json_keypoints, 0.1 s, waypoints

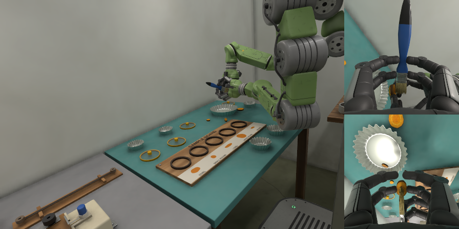R 479 -68 125, 2 21 -98, -100 9 0, 7, tips 18 -13 128, 18 10 126, -18 17 130, -18 -18 130. L 495 6 185, 100 -8 -1, -2 -43 90, 10, tips 18 15 130, 18 -11 130, -18 -17 130, -18 19 130. Base. Camera -169 890 413, 75 -59 -30, -65 -74 -15
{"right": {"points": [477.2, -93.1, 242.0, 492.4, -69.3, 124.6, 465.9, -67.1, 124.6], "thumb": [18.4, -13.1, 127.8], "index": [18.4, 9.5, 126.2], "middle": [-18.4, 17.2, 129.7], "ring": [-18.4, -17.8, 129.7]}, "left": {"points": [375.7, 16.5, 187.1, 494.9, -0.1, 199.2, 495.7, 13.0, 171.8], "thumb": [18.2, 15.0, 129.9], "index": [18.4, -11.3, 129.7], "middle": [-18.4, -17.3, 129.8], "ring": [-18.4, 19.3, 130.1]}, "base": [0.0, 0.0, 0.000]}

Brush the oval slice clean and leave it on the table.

{"right": {"points": [476.9, -93.2, 242.4, 492.3, -69.4, 125.1, 465.7, -67.1, 125.1], "index": [18.4, 9.4, 126.1], "middle": [-18.4, 8.6, 126.2], "ring": [-18.4, -9.1, 126.1]}, "left": {"points": [376.4, 33.3, 192.2, 495.7, 18.8, 199.6, 496.2, 27.5, 181.6], "thumb": [18.4, 10.2, 127.2], "index": [14.4, -1.3, 123.7], "middle": [-22.4, -10.1, 126.0], "ring": [-22.4, 8.6, 125.9]}, "base": [0.0, -0.2, 0.000]}
